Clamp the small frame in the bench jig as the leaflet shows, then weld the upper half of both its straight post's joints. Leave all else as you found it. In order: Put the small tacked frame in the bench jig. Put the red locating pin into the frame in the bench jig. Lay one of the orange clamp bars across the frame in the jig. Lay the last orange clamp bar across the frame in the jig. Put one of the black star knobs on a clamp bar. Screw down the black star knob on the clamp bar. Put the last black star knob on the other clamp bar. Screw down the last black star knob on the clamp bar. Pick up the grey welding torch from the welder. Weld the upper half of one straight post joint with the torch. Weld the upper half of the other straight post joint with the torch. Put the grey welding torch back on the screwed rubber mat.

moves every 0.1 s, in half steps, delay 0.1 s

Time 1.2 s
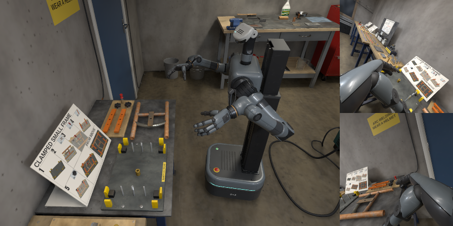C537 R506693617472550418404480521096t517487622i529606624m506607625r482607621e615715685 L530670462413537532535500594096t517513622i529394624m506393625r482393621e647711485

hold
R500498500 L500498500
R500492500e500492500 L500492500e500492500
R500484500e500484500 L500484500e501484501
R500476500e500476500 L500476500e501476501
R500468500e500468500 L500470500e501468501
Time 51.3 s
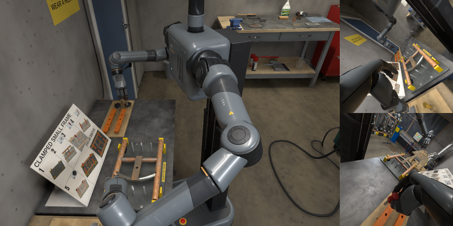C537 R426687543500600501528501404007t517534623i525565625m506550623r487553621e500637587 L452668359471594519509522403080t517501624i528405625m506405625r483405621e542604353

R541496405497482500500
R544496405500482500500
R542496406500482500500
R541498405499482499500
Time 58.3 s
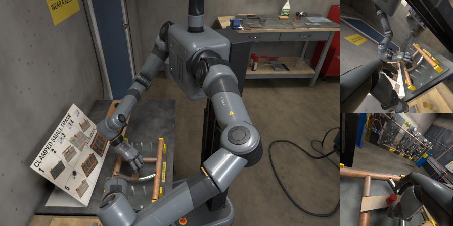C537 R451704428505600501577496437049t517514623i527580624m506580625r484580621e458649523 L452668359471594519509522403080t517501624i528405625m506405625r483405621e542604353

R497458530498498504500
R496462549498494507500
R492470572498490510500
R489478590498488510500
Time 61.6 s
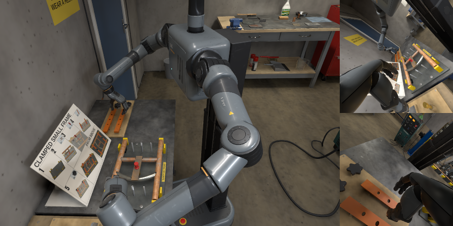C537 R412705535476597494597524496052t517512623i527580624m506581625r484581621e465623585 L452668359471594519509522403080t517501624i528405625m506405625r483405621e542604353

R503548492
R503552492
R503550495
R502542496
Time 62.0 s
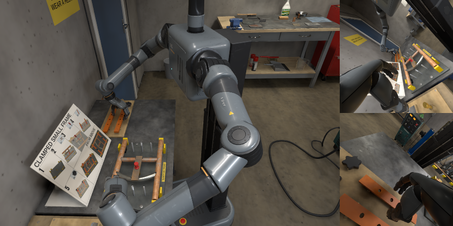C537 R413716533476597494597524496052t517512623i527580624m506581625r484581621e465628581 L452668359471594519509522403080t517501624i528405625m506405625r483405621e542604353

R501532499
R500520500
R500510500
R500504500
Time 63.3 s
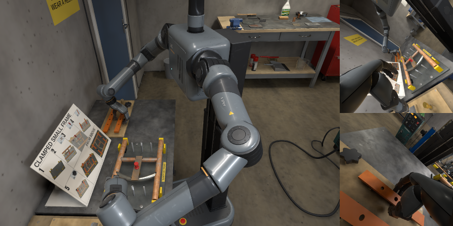C537 R413721533476597495597524496034t517521623i526572624m506572625r485572621e465631580 L452668359471594519509522403080t517501624i528405625m506405625r483405621e542604353

Rt500504500i500496500m500495500r500495500
Rt500504500i500497500m500495500r500495500
R500500500t500504500i500501500m500500499r500495500
Rt500504500r500495500
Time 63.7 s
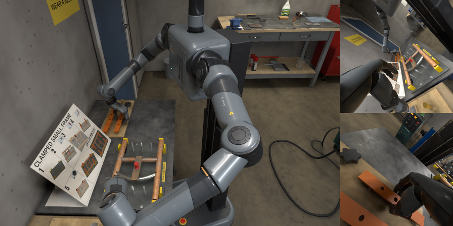C537 R413721533476597495597524496028t517525624i526570624m506569625r486566621e465631580 L452668359471594519509522403080t517501624i528405625m506405625r483405621e542604353

Rt501514497i499493499m500494498r500498499
Rt503528490i499483496m500489497r500494498
Rt505539482i498478493m500486496r501492497
Rr501493498
Rt505539482i498478492m500486495
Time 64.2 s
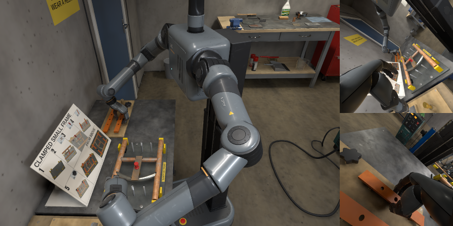C537 R413721533476597495597524496022t517528623i525567624m506567624r486566621e465631580 L452668359471594519509522403080t517501624i528405625m506405625r483405621e542604353

hold
Rt505538482
hold
R500498500
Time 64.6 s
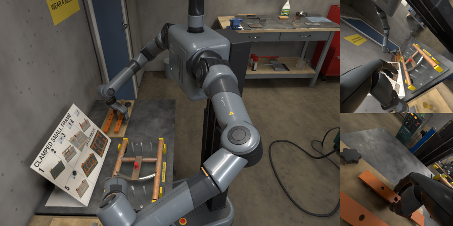C537 R413721533476597495597524496022t517528623i525567624m506567624r486566621e465631579 L452668359471594519509522403080t517501624i528405625m506405625r483405621e542604353

R500490500
R501478499
R504462496499500501500
R516450488
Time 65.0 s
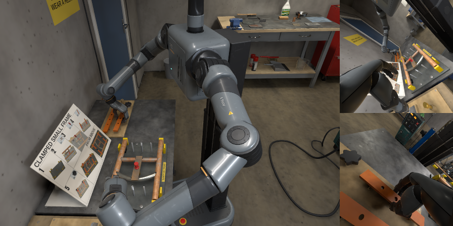C537 R413717533476597494597524496022t517529623i525567625m506567625r486566621e465629581 L452668359471594519509522403080t517501624i528405625m506405625r483405621e542604353

R529436482499500501500
R540434472499504501500
R546440461499508501500
R551454452499514501500
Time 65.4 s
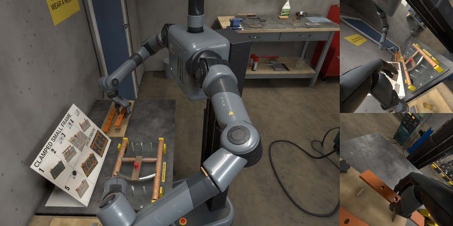C537 R421704527474596494596525493022t517529623i525568625m506567625r486566621e468624587 L452668359471594519509522403080t517501624i528405625m506405625r483405621e542604353

R551464446499522501500t504537483m500485494
R551474441497530500500
R552480438499534499500e519526494
R552484435500534500500
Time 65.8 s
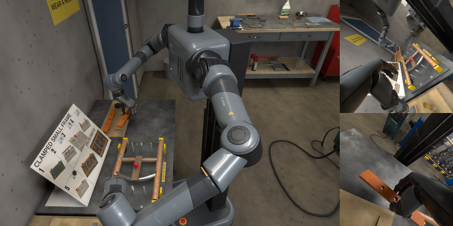C537 R432698514473596498593525472022t517529623i525567625m506567625r486566621e472626587 L452668359471594519509522403080t517501624i528405625m506405625r483405621e542604353

R552486435500534500500
R546486429499534499500
R540488421499534499500
R532492413499534501500
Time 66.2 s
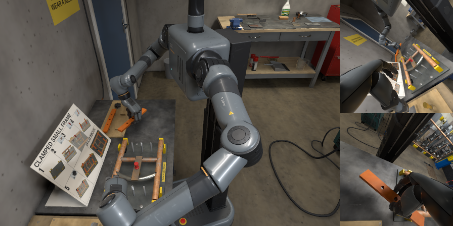C537 R442696498475597505582524449022t517529623i525567625m506567625r486566621e474634582 L452668359471594518509522403080t517501624i528405625m506405625r483405621e542604353

R524494404499532501500
R517494396500530500500
R513496394500530500500e489554419
R510496394499530501500
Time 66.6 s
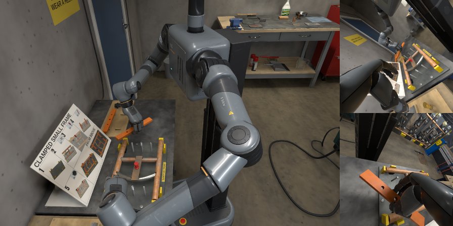C537 R446696476477597511568524431022t517529623i525567625m506567625r486566621e471646567 L452668359471594518509522403080t517501624i528405625m506405625r483405621e542604353

R512496393497530500500
R510496394497528500500
R510498394499528501500
R509498393499530501500
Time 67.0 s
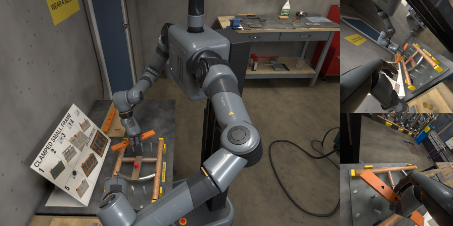C537 R448696453480597515551524417022t517529623i525567625m506567625r486566621e469653548 L452668359471594518509522403080t517501624i528405625m506405625r483405621e542604353

R510498394499530501500
R510496394499528501500e507512405
R510496394497528500500i498477491m500484493e495500408
R510498394497530500500e468478419
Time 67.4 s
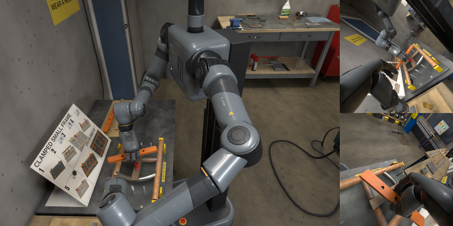C537 R450696429485597519531523408022t517529623i525567625m506567625r486566621e468655527 L452668359471594518509522403080t517501624i528405625m506405625r483405621e542604353

R509500396499530501500e466470417
R506502398499528501500e492476413
R507506405497528500500e510480416
R506512422497528503500e502476434
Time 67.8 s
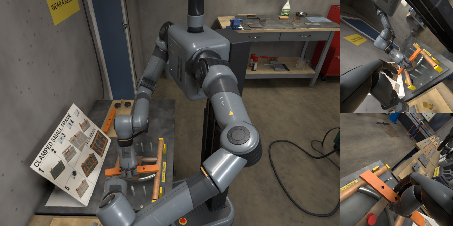C537 R452697407490597522510523403022t517529623i525567625m506567625r486566621e465650508 L452668359471594518509522403080t517501624i528405625m506405625r483405621e542604353

R506520446497524503500e494476454
R500522470497518500500e491484475
R496520490497512500500e492492491
R496514501499506501500e493496501
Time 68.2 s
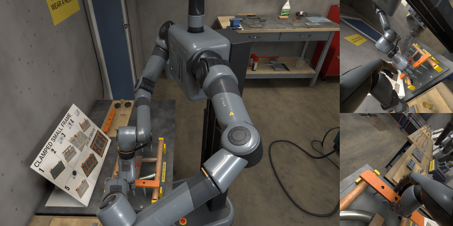C537 R453702399493597523496522403022t517529623i525567625m506567625r486566621e464646501 L452668359471594519509522403080t517501624i528405625m506405625r483405621e542604353

hold
R501498501
Rt503536484
hold
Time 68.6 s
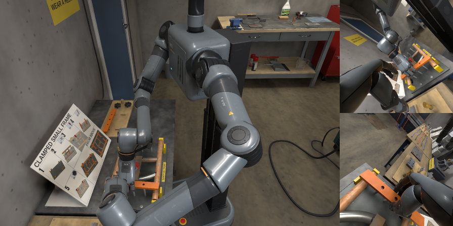C537 R453703399492597522495522403022t517529623i525567625m506567625r486566621e463645501 L452668359471594519509522403080t517501624i528405625m506405625r483405621e542604353

R499498501499500499500
R500498503497500497500e488498508
R498500504495498497500e482496513
R497500505490494495500e483496520
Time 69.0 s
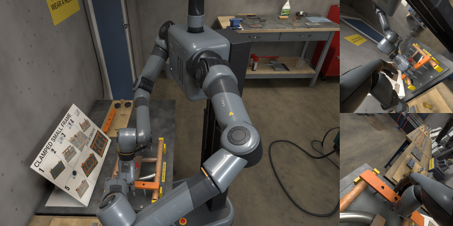C537 R453704399494598520496520402022t517528623i525567625m506567625r486566621e461645503 L452668359471594519509522403080t517501624i528405625m506405625r483405621e542604353

R498502507490494495500
R500502506492496497500
R500500503495498497500
hold
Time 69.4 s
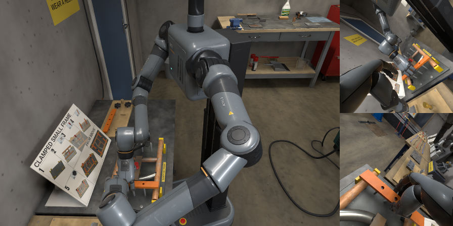C537 R452705400496599514500514401022t517528623i525567625m506567625r486566621e460646506 L452668359471594519509522403080t517501624i528405625m506405625r483405621e542604353

hold
hold
hold
R501496501499498499500
hold
